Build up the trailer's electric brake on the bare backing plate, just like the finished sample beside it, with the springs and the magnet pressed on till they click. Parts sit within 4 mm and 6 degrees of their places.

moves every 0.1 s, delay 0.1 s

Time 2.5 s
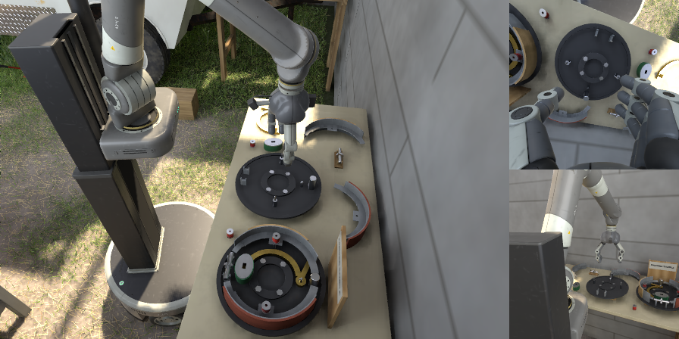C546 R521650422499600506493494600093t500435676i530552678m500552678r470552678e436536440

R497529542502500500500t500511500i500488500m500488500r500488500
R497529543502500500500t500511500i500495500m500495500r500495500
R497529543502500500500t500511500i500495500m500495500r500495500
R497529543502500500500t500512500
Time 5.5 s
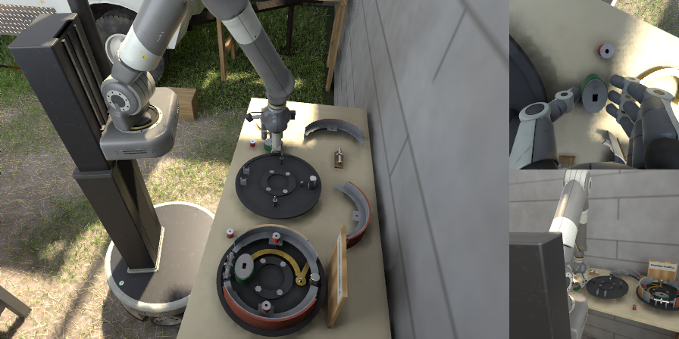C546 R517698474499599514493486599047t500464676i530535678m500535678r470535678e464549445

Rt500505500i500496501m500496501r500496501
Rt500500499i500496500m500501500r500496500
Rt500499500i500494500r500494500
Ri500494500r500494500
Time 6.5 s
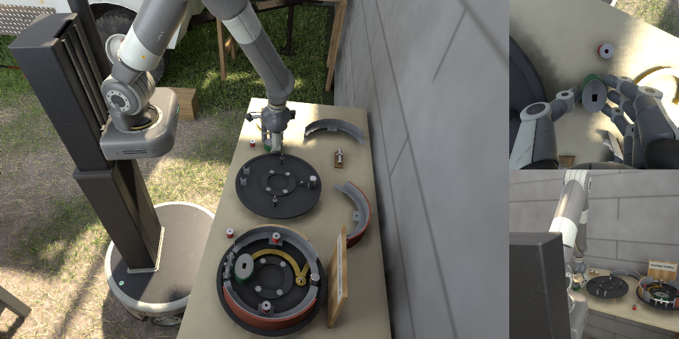C546 R517698475499599514492486599047t500464676i530523679m500535678r470524679e464549445

Rt500531488i500486494m500484496r500485494
Rt500529489i500485494
Rt500529489i500484494m500485496r500484494
Rr500484495
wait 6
R500491503
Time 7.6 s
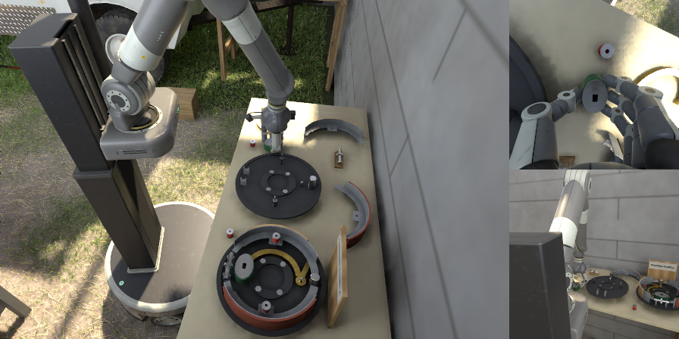C546 R517698474499599514493486599041t500468675i530523678m500532677r470523678e464549445

R501482507501501500500
R503477519500503500500
R504476530500505500500
R505481538500505500500
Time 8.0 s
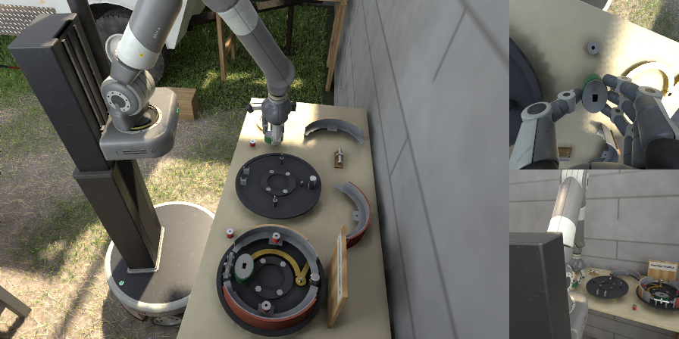C546 R518691480499599514496486599041t500468675i530523678m500532677r470523678e460546447

R505488538500504500500
R505498527500503500500
R503504516500503500500
R501504506
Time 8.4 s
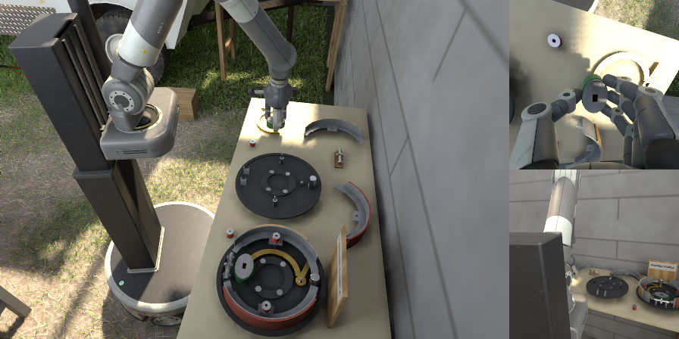C546 R520687494500599514502486599041t500468675i530523678m500532677r470523678e460546455

hold
hold
R500498500
hold
R500499500500501499500
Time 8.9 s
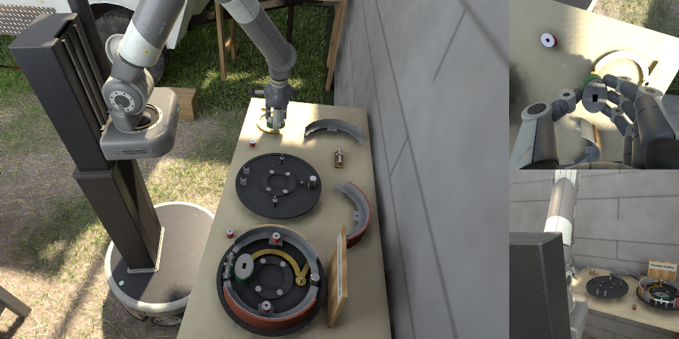C546 R520688495500599514503486599041t500468675i530523678m500532677r470523678e461547455

R500501500
R500503500499501499500
R500504500
R499504500
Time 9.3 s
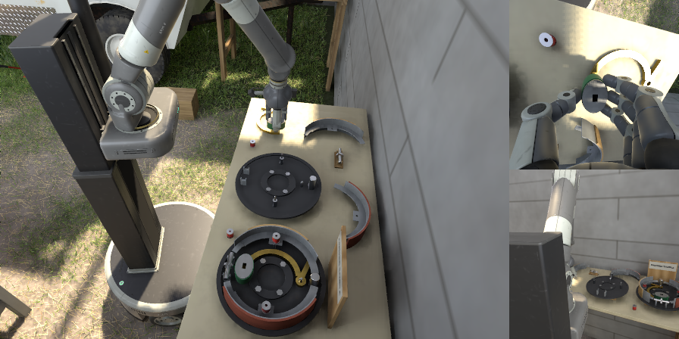C546 R520690495502599513504487599041t500468675i530523678m500532677r470523678e461547456

R500504499
R500504499
R500504500
R500504500
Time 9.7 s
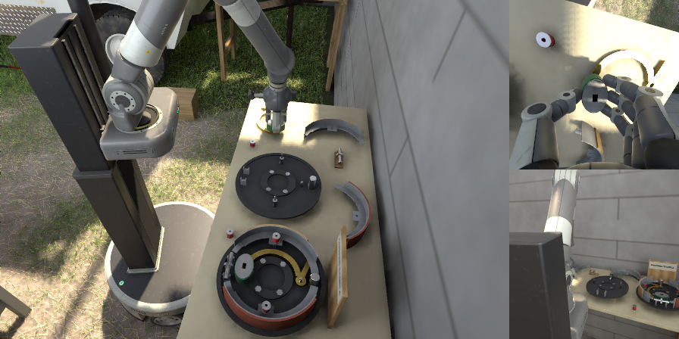C546 R520692495502599513504487599041t500468675i530523678m500532677r470523678e463548457

R500504500
R500504500
hold
hold
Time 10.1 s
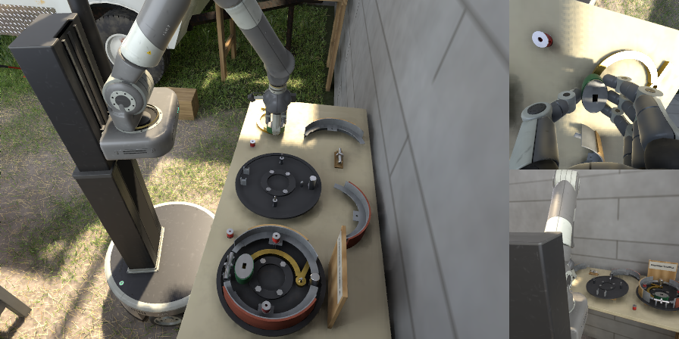C546 R520695495502599513504487599041t500468675i530523678m500532677r470523678e464549457

hold
R500500499
R500503499
R500503500
R500503500
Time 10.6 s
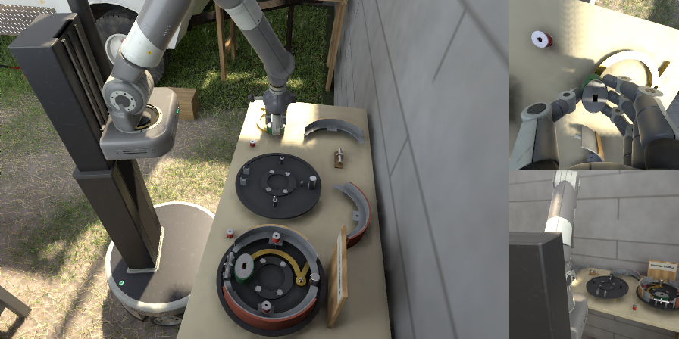C546 R520695495502599513504487599041t500468675i530523678m500532677r470523678e465549457

hold
R500503499
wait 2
R500492498500503500500
R499481495500506500500
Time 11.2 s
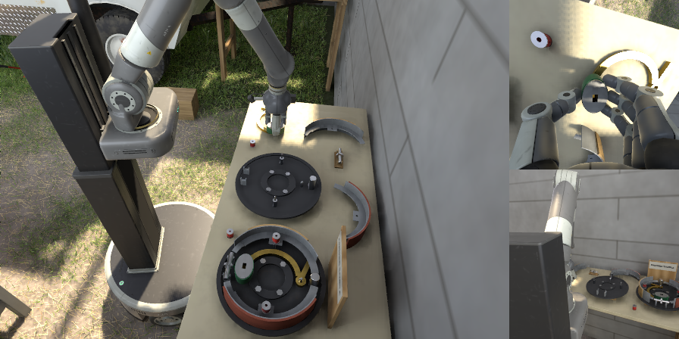C546 R520695495502599513504487599041t500468675i530523678m500532677r470523678e465549457

R496474484500512500500
R491474473501519500500
R490476465501522500500
R489479461501523501500
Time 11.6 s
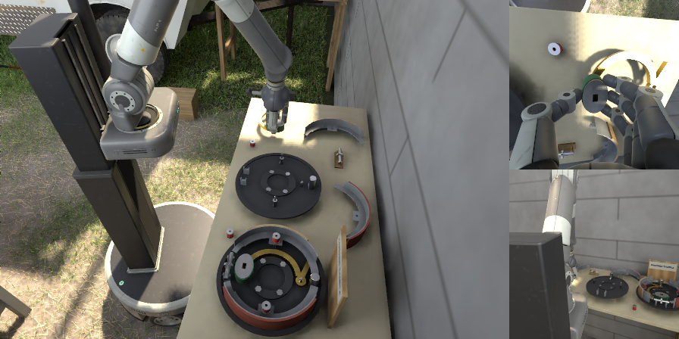C546 R519687488505599512523487597041t500468675i530523678m500532678r470523678e455543455

R489481460501524501500
R489481460501523500500
R489481460501523500500
R489481461501523500500
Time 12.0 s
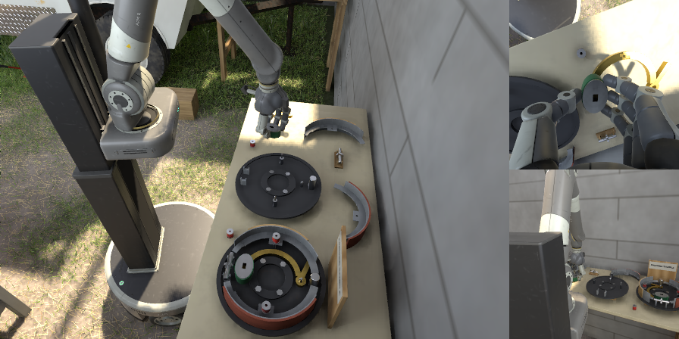C546 R514678471509599511555486582041t500468675i530523678m500532678r470523678e442537452

R490482461501523500500
R489482461501524501500
R489481460501524500500
R490481460501523500500
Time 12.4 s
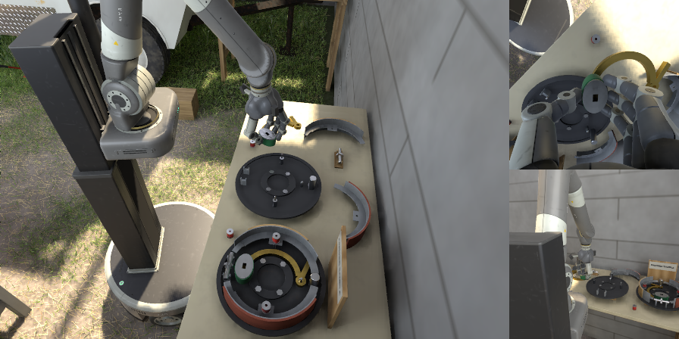C546 R510671453512599508581486557041t500468675i530523678m500532678r470523678e430534451

R489482461500523500500
R489484461500523500500
R490492461500523499500
R491502464501523499500
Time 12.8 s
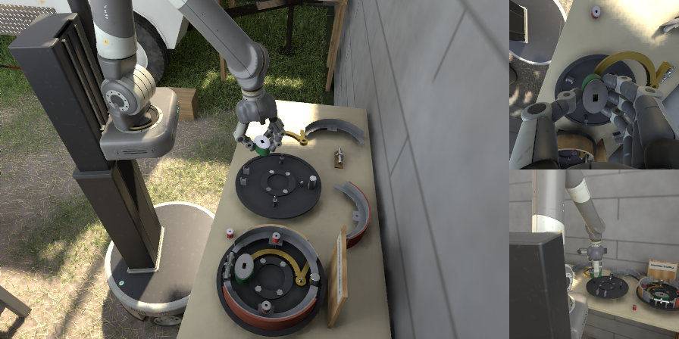C546 R505664435514599503596486524041t500468675i530523678m500532678r470523678e421532451

R494518477501522500500
R498528490500519499500
R499526498499514499500
R499516501500509499500
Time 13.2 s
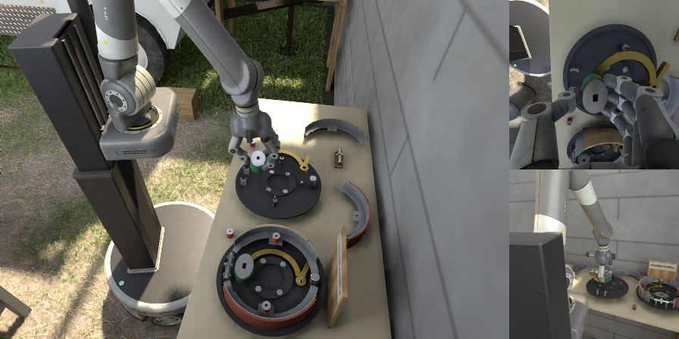C546 R502672424514599499599486491041t500468675i530523678m500532678r470523678e426533448

R500506502500505499500
R500500501
hold
R500498500500499498500
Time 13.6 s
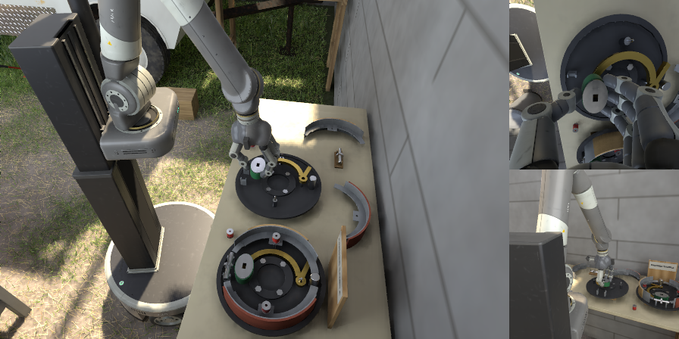C546 R502677424514599497597486481041t500468675i530523678m500532678r470523678e431534447

R500498500t500528490m500484495
hold
hold
R499498501501500498500
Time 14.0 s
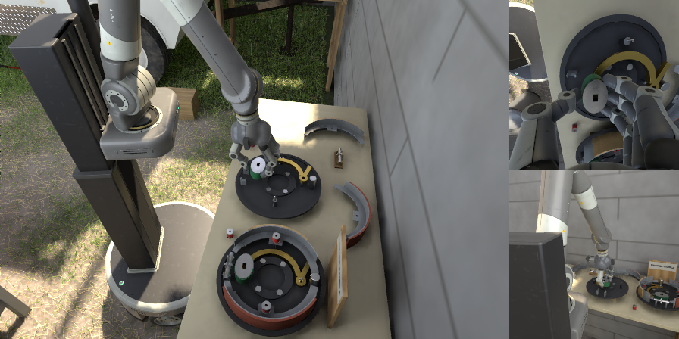C546 R502677424515599497597485482041t500468675i530523678m500532678r470523678e430534447

R498500502
R498501501
R499502501
R500503500
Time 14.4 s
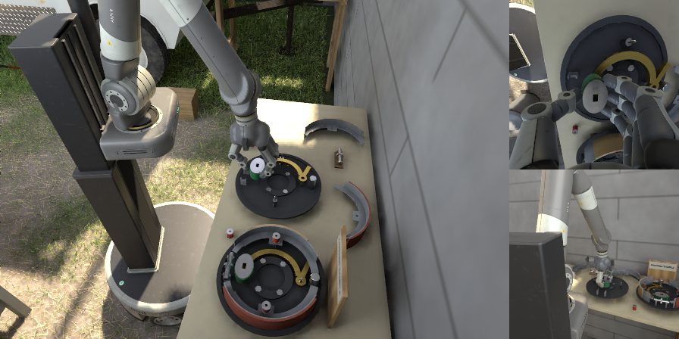C546 R502678425515599498597484482041t500468675i530523678m500532678r470523678e430534447

R500503500
R500503500
R499503501500500498500
R499503501
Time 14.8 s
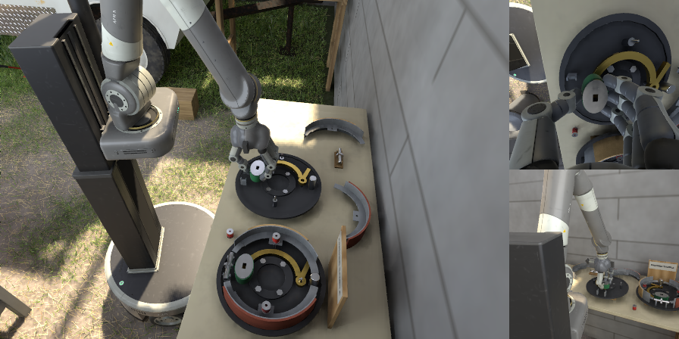C546 R502681425515599498597484482041t500468675i530523678m500532678r470523678e433535446

R500503500
R500503500
R500503500
R499503500
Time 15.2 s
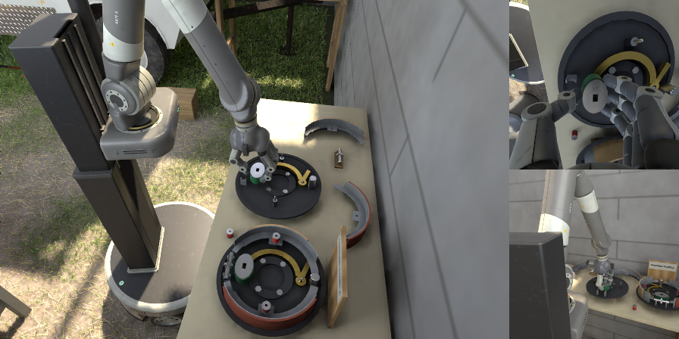C546 R502683425516599498597484482041t500468675i530523678m500532678r470523678e435535446

R499503500
R500502501
R500500501
hold
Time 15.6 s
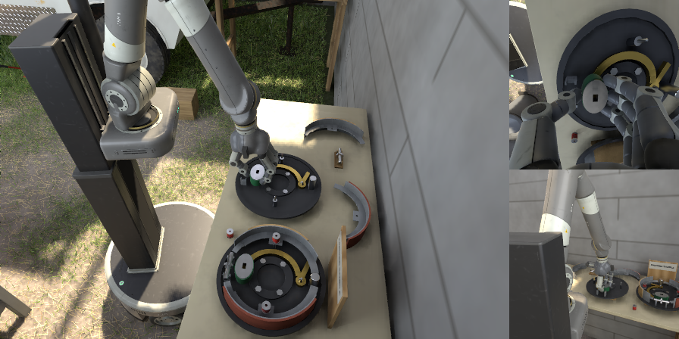C546 R502685425516599498597484482041t500468675i530523678m500532678r470523678e437536445

hold
R500501500500500500500t500520494i500488496m500488497r500488496
Rt500506499i500496499m500497499r500496499
Rt500499500i500501500m500501500r500501500
R499500500t500498500i500502500m500502500r500502500
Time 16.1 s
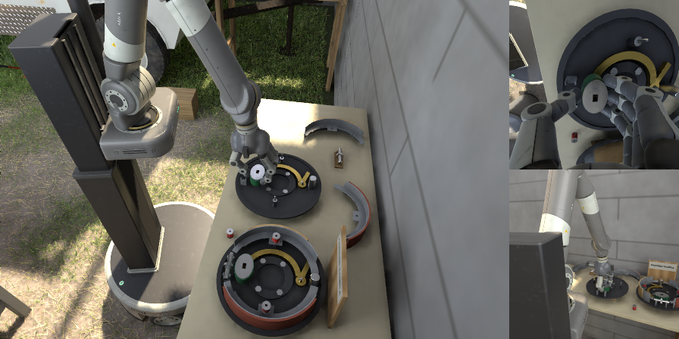C546 R502685425516599498597484482043t500467675i530524678m500533678r470524678e437536445

Rt500497500i500503500m500503500r500503500
Rt500496500i500505500m500504500r500505500
Rt500492500i500514499m500507500r500514499
Rt500494500i500512499m500504500
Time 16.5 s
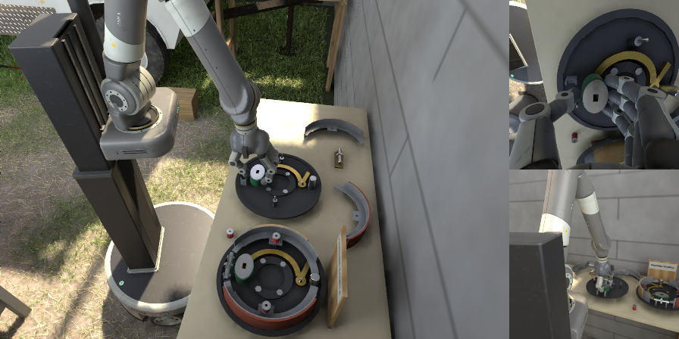C546 R502685425516599498597484482050t500464675i530528678m500537678r470528678e437536445

Rt500498501i500508500m500500501r500508500
Rm500498500
hold
Rm500499500r500499500
hold
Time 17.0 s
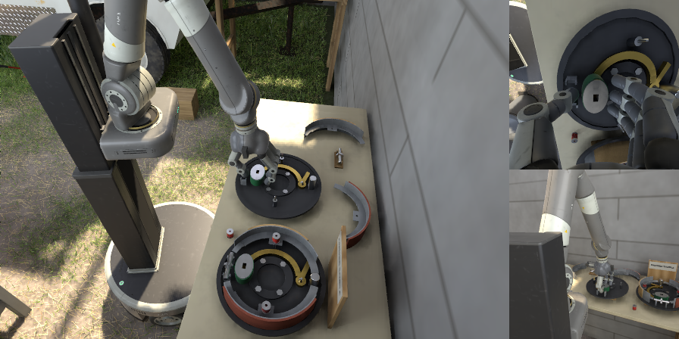C546 R502685425516599498597484482054t500460676i530538678m500538678r470538678e437536445

hold
R500499500
R500496500
R500493500
R500486500
R500480500
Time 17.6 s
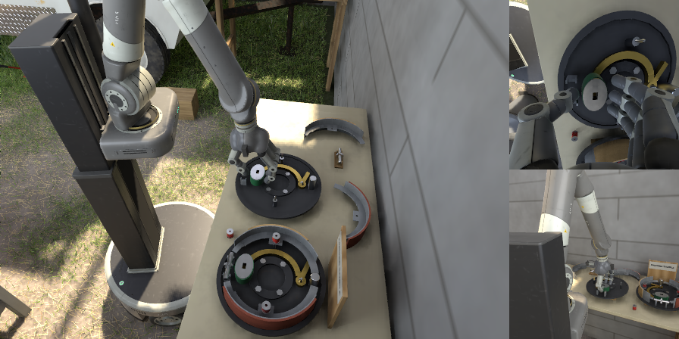C546 R502683425516599498597484482054t500461676i530538678m500538678r470538678e435536445

R500478500
R500481500
R501490500
hold
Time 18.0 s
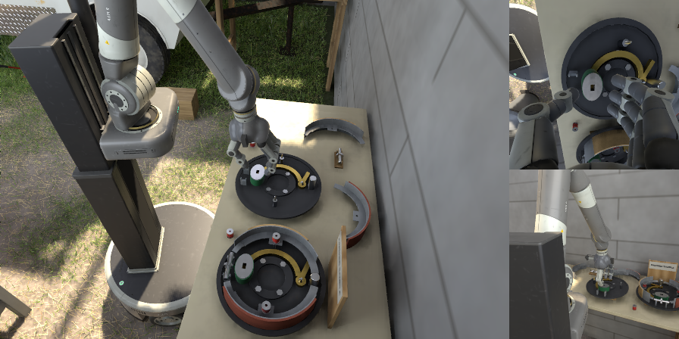C546 R502674425517599498597483482054t500461676i530538678m500538678r470538678e427534448

R500500499
hold
Rt500499500i500501500r500501500
Rt500491503i500515503m500509503r500515503
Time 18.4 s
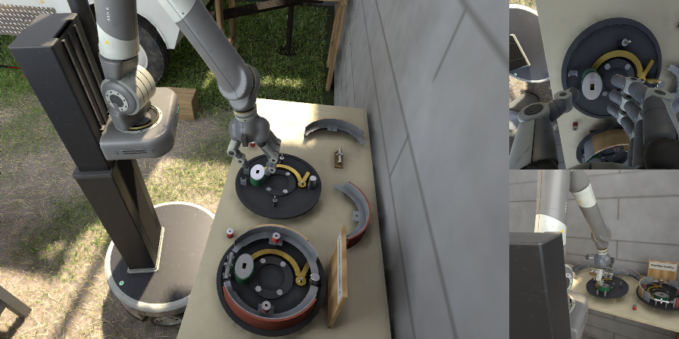C546 R502674425516599498597484482054t500461676i530538678m500538678r470538678e427533448

Rt500473505i500537503m500526504r500538503
Rt500456502i500567490m500543502r500568490
Rt500458498i500565482m500542497r500565482
Rt500468495i500543482m500529495
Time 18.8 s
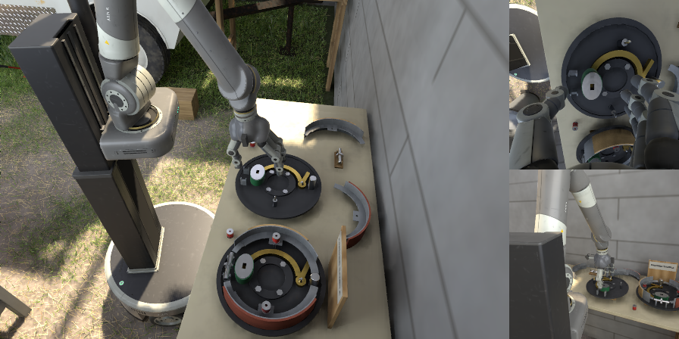C546 R502674425516599498597484482115t500431681i530587678m500570683r470588678e427533448

Ri500516490r500517490
Ri500507494r500511491
Ri500508493r500509492
R501499501500499500500t500504499i500513489m500495500
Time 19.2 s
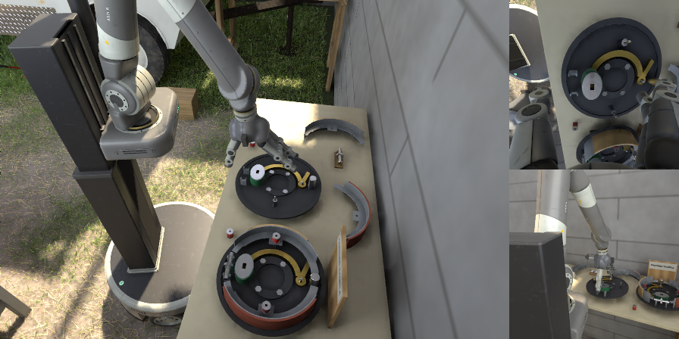C546 R502674425516599498597484482152t500408677i530613667m500590678r470619662e427533448

R505494502500496501500t500511499m500488500
R511490505500491501500m500488500
R523492510500485501500t500510499m500489500
R534496514500480502500t500508500m500489500
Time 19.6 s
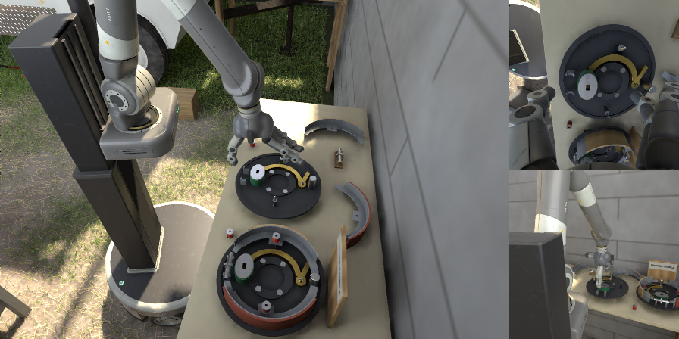C546 R505671426516599499598484492137t500418676i530620661m500578678r470625657e427533448

R540502516500477503500t500508500i500504496m500489500
R541506518500476502500t500507500m500489500
R540508518500476501500t500507500m500489500
R541508518500476501500t500507500m500489500
